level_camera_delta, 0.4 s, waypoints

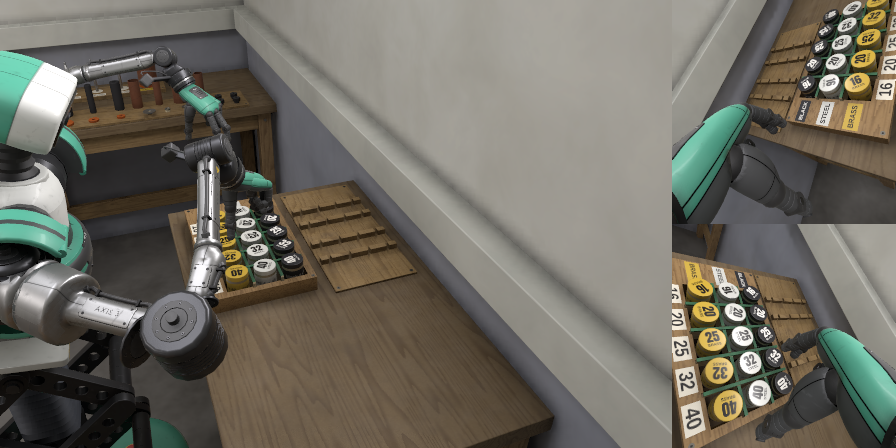R -185 600 966, 0 100 1, 42 -1 91, 93, tips 15 -7 124, 24 101 126, 6 101 126, -10 41 66, -21 39 60. L -341 602 1361, -1 100 -1, -91 -1 41, 93, tips 15 7 124, 24 -101 126, 7 -101 125, -10 -40 66, -21 -39 60. Base. Camera 1642, 0 54 84, 100 1 0

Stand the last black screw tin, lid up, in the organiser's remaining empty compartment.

R500482419499500501501t500500500i500500500m500500500r500500500l500500500 L500500500501501499500t500500500i500500500m500499499r500500500l500500500 B500500500
